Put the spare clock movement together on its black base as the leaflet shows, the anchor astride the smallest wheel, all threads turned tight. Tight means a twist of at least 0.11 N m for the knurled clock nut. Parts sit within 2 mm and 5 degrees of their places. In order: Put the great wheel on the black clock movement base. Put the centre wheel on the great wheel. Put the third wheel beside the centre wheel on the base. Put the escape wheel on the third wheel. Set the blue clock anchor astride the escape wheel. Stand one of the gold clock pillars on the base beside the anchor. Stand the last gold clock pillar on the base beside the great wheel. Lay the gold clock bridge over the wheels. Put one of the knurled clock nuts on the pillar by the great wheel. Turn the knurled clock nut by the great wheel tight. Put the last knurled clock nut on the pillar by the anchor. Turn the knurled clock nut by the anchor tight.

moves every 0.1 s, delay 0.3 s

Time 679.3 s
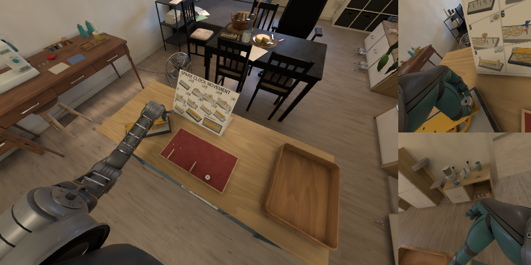C559 R626623171525557578582530452096t515488623i521606624m504606625r487607622e513615109 L442673386499600499512500401016t514470624i524439625m506437625r490460559e403636282 E536559

L500501500499549499500
L500501500499548499500
L500501500500549499500i497514495m499511496r500499499
L500501500500551499500
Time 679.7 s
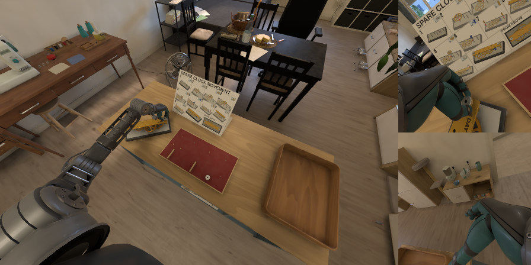C559 R626624171525557578582530451096t515488623i521606624m504606625r487607622e513615109 L442673386499600500435499424016t515470624i525439625m506438625r490458557e388622289 E536559

L500501500500553500500
L500501500500552500500
L500500500500536500500
hold
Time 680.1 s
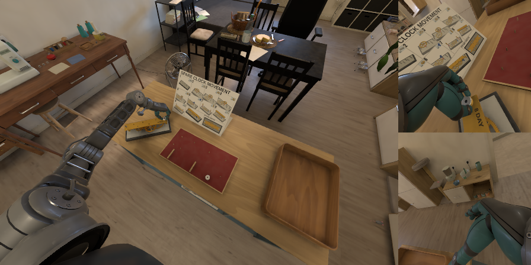C559 R626624171525557578582529451096t515488623i521606624m504606625r487607622e513615109 L442673386500600500403500475016t515470624i524439625m505438625r490457556e393618298 E536559

L500501500499503501500
Lt501478492i497514495m501508496
Lt500483495i498511497m501506498
Lt500486496i498509497m500504498
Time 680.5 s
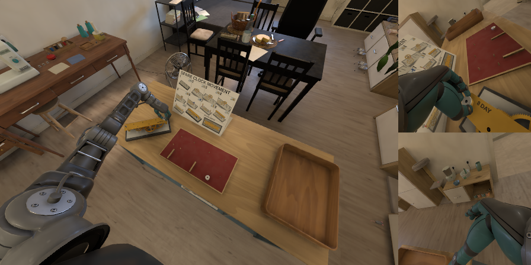C559 R626623171525557578582529451096t515488623i521606624m504606625r487607622e513615109 L442673386501600500403501524016t516470624i524438625m505438625r490457556e405612309 E536559

L500501499500493500500t500495499i499504499m499502499
L500501499500484500500t500501500i500499500m499500500
L500501499500470501500t501502500i500497500m500497500e475516474
L500501500500457501500t501504500i500495500m500496500
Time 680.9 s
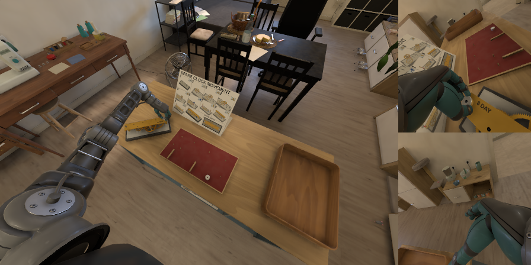C559 R626623171525557578582529451096t515488623i521606624m504606625r487607622e513615109 L442673386500600500403500525017t516470624i524438626m506438625r490457556e406612310 E536559

L500501499500450500500t500506500i500492500m500493500r500502504
L500500499501449499500i500494500r500501505
L501499500501449499500t499502500i500497500m501497500r500501505e487521464
L501499500501449500500r500501506e501526468
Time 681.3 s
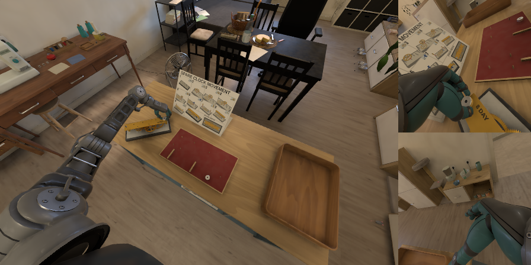C559 R626623171525557578582529451096t515488623i521606624m504606625r487607622e513615109 L442673386499600499401499486023t516474624i524435626m505435625r490457556e397618300 E536559

L501500500500449500500t500499500r500501505
L501500500500448500500
L500499501500447500500r500500502
L501499501501447501500
